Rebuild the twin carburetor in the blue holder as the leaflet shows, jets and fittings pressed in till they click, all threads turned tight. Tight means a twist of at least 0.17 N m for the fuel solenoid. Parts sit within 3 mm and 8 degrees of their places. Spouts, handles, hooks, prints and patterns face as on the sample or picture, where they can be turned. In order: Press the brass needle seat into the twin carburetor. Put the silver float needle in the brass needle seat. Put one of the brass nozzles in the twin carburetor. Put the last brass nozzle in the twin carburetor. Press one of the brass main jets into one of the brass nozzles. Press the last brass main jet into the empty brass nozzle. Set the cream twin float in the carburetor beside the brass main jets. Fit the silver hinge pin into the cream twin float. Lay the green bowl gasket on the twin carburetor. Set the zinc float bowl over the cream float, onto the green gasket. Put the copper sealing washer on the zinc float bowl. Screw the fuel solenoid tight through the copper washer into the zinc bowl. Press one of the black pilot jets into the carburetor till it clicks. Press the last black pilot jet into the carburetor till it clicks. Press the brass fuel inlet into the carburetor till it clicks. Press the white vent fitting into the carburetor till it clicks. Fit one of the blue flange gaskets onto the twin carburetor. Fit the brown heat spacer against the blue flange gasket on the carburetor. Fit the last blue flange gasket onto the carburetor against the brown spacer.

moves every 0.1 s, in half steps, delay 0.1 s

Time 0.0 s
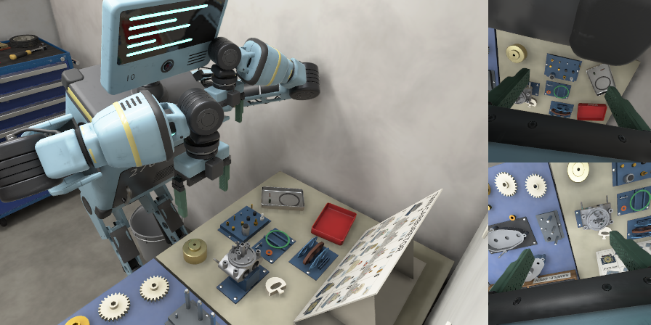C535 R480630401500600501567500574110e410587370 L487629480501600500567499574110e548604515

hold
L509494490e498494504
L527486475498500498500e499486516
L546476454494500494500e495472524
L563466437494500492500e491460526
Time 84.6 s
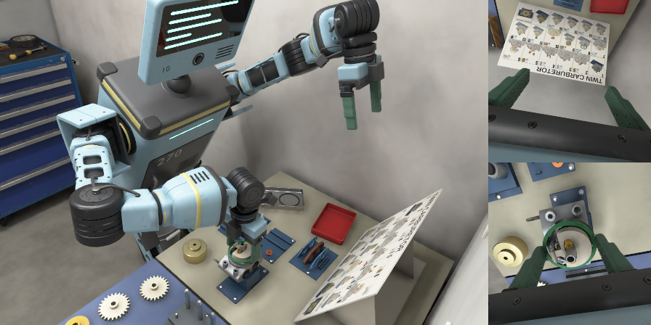C535 R502682410500600502574501433073e433618377 L568594430523595480567499574110e542582506

R500510500
R500510500
R500510500502500500510
R500508500
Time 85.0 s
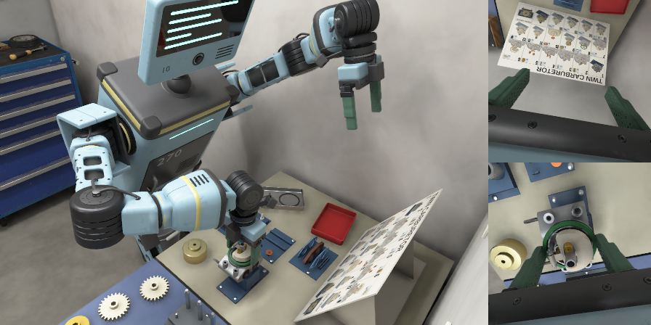C535 R502684410501600502574500432073e433620376 L568594430523595480567499574110e542582506

hold
hold
hold
hold
R500478500
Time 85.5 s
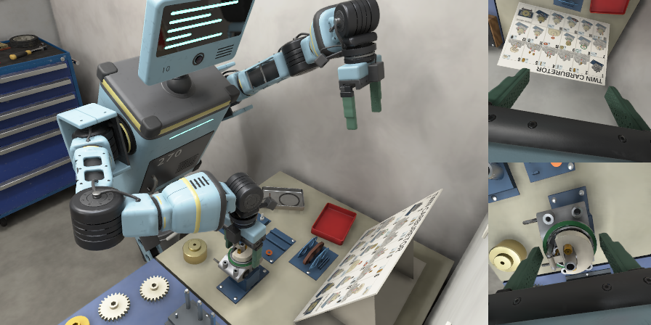C535 R502685410501600502574501432083e433620376 L568594430523595480567499574110e542582506

R498456500
R492442504
R481440511498500500472
R453454528e472470495
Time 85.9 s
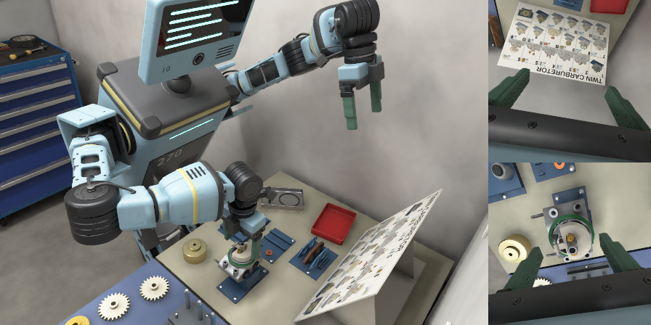C535 R500674411501600502574501432081e431615376 L568594430523595480567499574110e542582506

R428476544500500502500e457476490
R418512548
R418542546502498502500
R424560544
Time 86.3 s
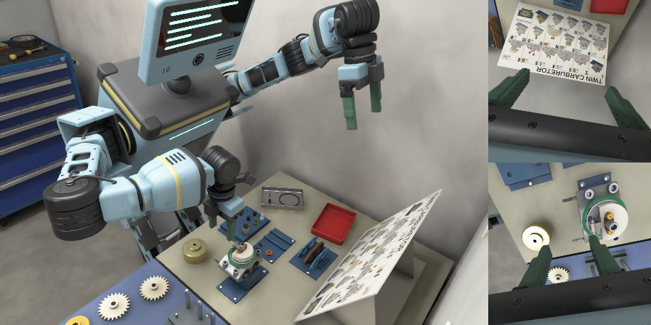C535 R484675421500600502574501433055e422614374 L568594430523595480567499574110e542582506

R428568544500500502500
R436568539e490530495
R446562533e490526495
R465552522
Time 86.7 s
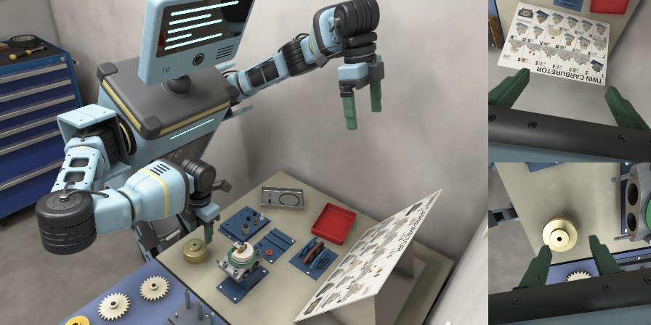C535 R470689429500600502574501433055e419621372 L568594430523595480567499574110e542581506

R485542511
R496524502
R500508500
hold
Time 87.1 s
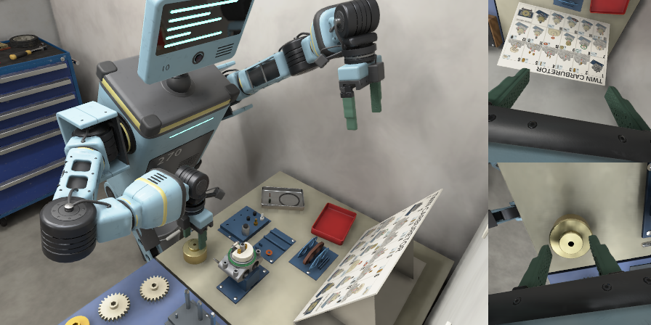C535 R468694431500600502574502433055e419624372 L568594429523595480567499574110e542581506

hold
R500516498
R498530496500500500460
R498524498500500500460
R500508500498500500460
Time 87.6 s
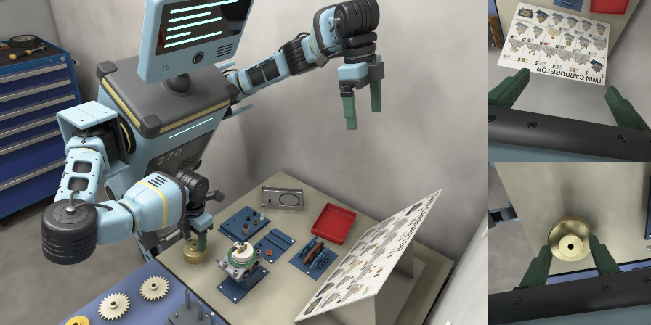C535 R468698430499600502574502433047e419626372 L568594430523595480567499574110e542581506

R500502500500500500464
R500502500
R500502500500500500500
hold
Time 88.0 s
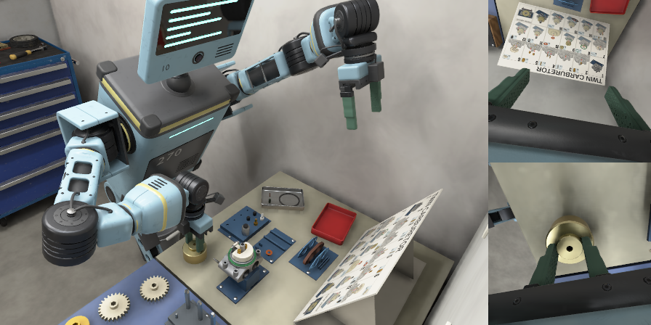C535 R468698430499600502574502433036e419627372 L568594430523595480567499574110e542581506

hold
R504480498
R512456493
R529434484e502456502
R545422474e504450504
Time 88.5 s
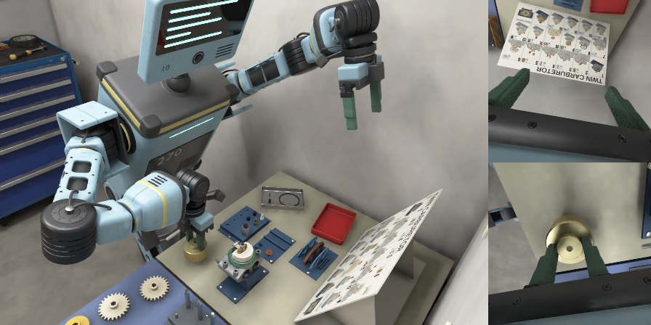C535 R470693429499600502574502433036e419622372 L568594430523595480567499574110e542581506

R556414467e510450507
R558412465
R558414467
R560418465
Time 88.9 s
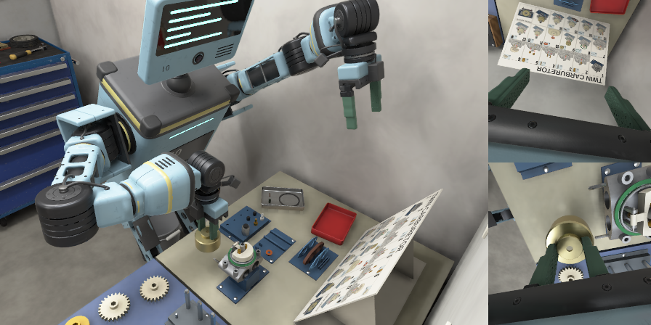C535 R480677423499600502574502433036e421614373 L568594430523595480567499574110e542581506

R568428460
R574446456
R570478460
R558508467498500498500e535502512
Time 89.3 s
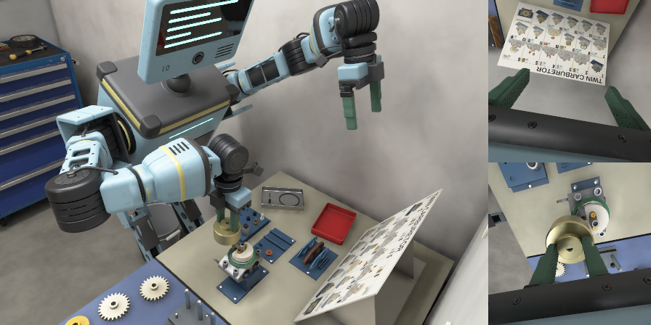C535 R496661413499600502574502433036e430609377 L568594430523595480567499574110e542581506

R533530480e518508505
R510536492
R500522498
R498510500
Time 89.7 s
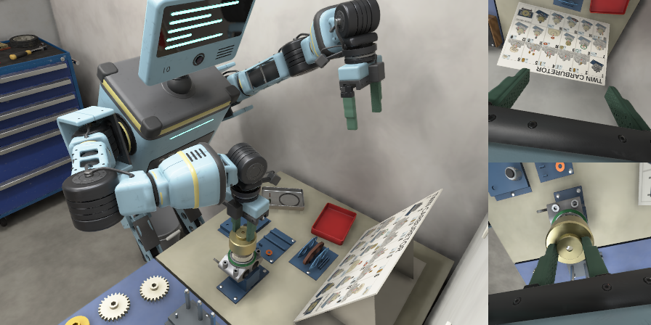C535 R502667410500600501574501433036e432611378 L568594430523595480567499574110e542582506

hold
hold
R500500500
R500504500
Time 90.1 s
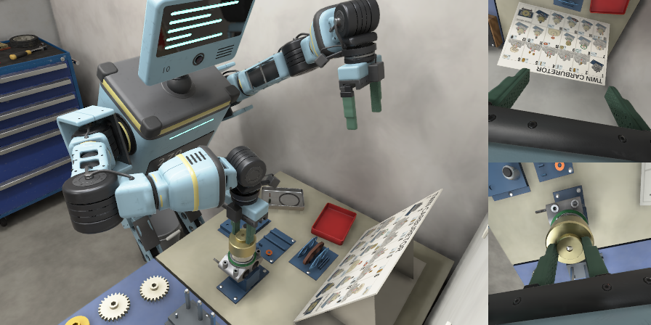C535 R502667410500600501574501433036e432611378 L568594430523595480567499574110e542582506

R500508500
R500512502
R502512500
R500512500
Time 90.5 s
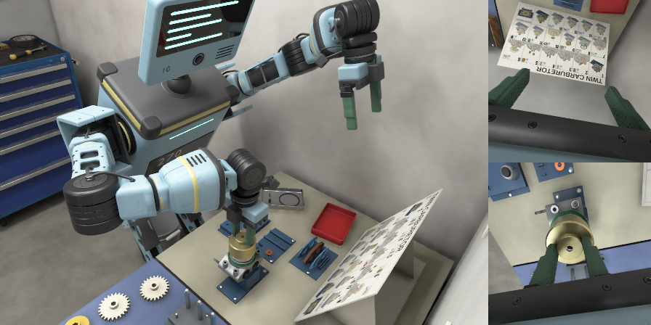C535 R502669410500600501574501433036e432612377 L568594430523595480567499574110e542582506

R500510500
R500510500
R500512500
R500512500
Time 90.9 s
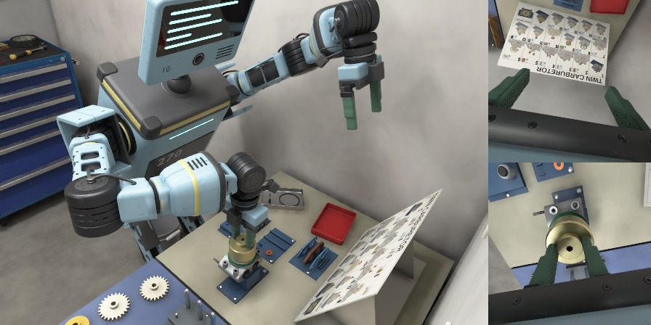C535 R502672410500600501574501433036e432613377 L568594430523595480567499574110e542582506

R500512500
R500512500
R500510500500500500511
R500506500
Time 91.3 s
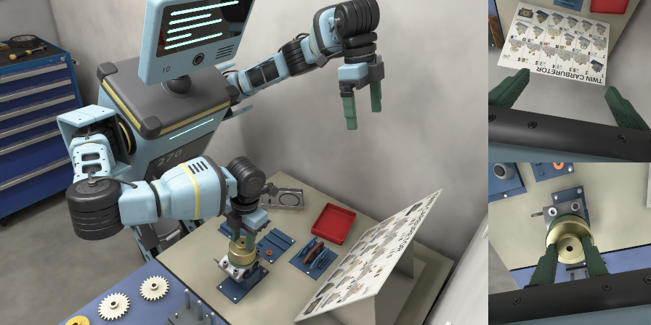C535 R502674410500600501574501433039e433615377 L568594430523595480567499574110e542582506

hold
hold
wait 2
R502480504
R508464510500500500483
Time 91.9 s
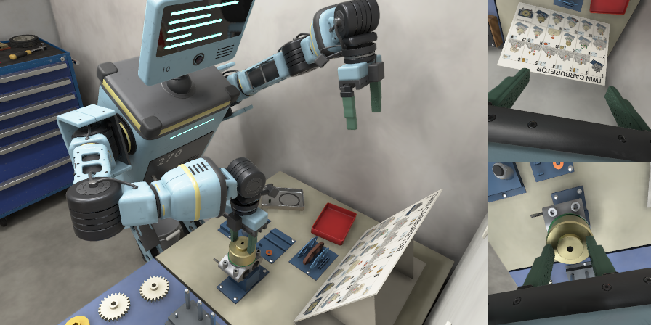C535 R502675410500600501574501433047e433614377 L568594430523595480567499574110e542582506

R532480530
R551512551
R555548557e568514533
R551572551
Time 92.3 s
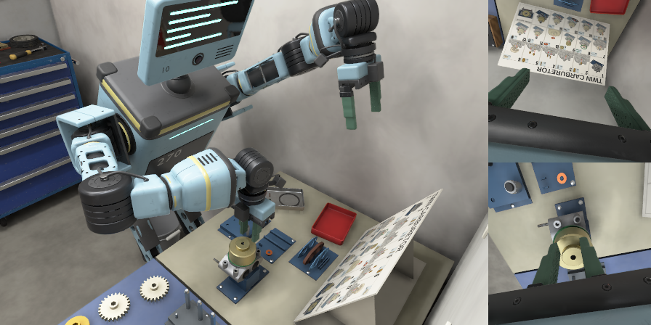C535 R508672416500600501574501433030e440614381 L568594430523595480567499574110e542582506

R544586546
R540586542
R536582536
R530574533
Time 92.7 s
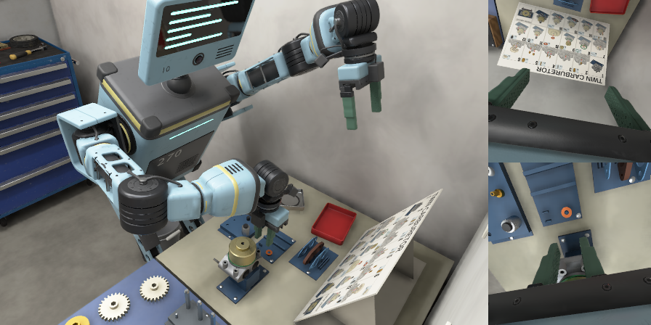C535 R518689427499600501574502433030e453622387 L568594429523595480567499574110e542582506

R519560521
R508544508
R502524500
R500508500
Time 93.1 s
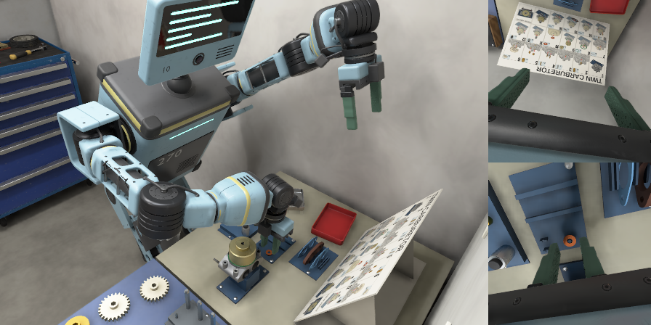C535 R523702431499600501574501433030e459629392 L568594430523595480567499574110e542582506

hold
hold
R500506500
R500512500
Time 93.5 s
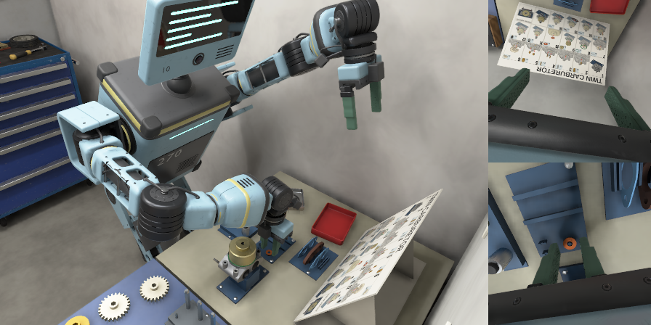C535 R523703432500600501574501433030e459630392 L568594430523595480567499574110e542582506

R498514500
R500512500
hold
hold
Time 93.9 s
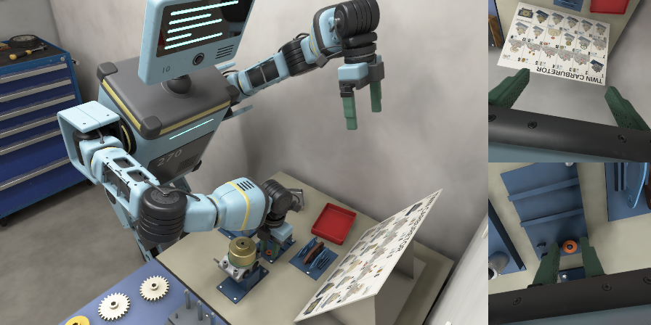C535 R523706431500600501574501433030e459631392 L568594430523595480567499574110e542582506

R500498500500500500470
hold
R500500500
hold
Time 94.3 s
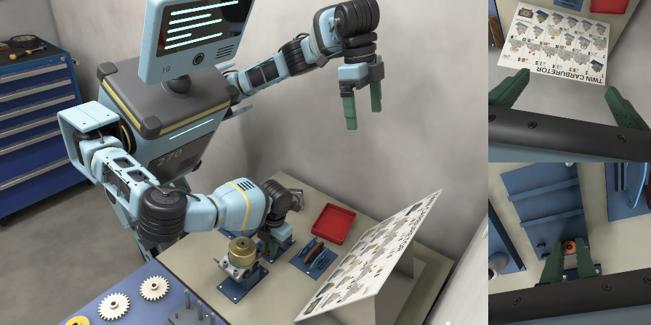C535 R523706431500600501574501433018e459632392 L568594430523595480567499574110e542582506

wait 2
R498480498
R496458496
R485434485
R473424471e469450476
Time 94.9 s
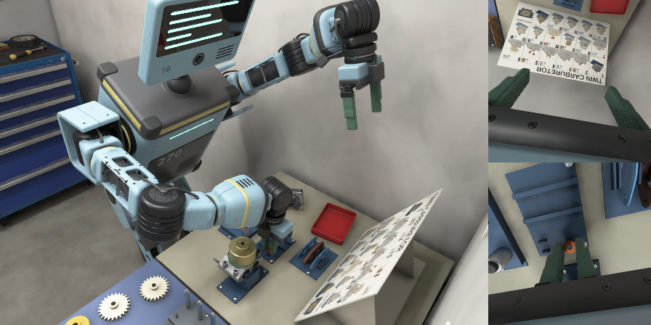C535 R522701431500600501574501433018e458629391 L568594429523595480567499574110e542582506

R466414462
R462412460
R460412460
R460416458
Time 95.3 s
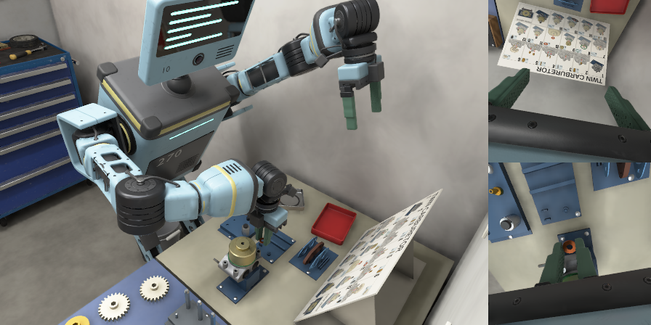C535 R516684424500600501574501433018e449619385 L568594429523595480567499574110e542582506

R451432448
R447454445
R460486458
R477512475
